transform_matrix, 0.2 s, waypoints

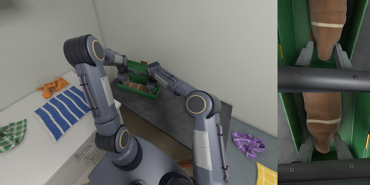R 478 250 39, 11 2 -99, 97 23 12, 40. L 429 455 40, 12 3 -99, -97 -23 -12, 40. Base. Camera 34 47 629, 50 36 -79, 58 -81 0
right matrix: -0.228 0.967 0.113 0.478 0.974 0.226 0.024 0.250 -0.002 0.116 -0.993 0.039; gripper: 0.040
left matrix: 0.231 -0.966 0.118 0.429 -0.973 -0.229 0.028 0.455 0.000 -0.121 -0.993 0.040; gripper: 0.040
base: 0.000 0.000 0.000

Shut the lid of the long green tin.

right matrix: -0.228 0.966 0.120 0.478 0.974 0.226 0.025 0.243 -0.003 0.122 -0.992 0.076
left matrix: 0.229 -0.966 0.122 0.431 -0.973 -0.228 0.028 0.453 0.000 -0.125 -0.992 0.077; gripper: 0.068
